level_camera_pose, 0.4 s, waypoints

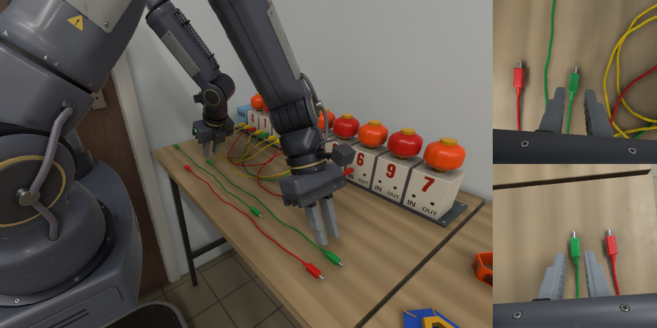R 128 331 351, 23 91 -35, -83 0 -56, 21. L -129 331 733, -24 91 35, 83 0 56, 21. Base. Camera 379, -2 46 89, 100 5 0
R532583338523591465417500444021 L468583433476591535583500556021 B500500500

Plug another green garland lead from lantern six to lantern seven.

R534589335523591465416500445021 L466589436477591535584500554021
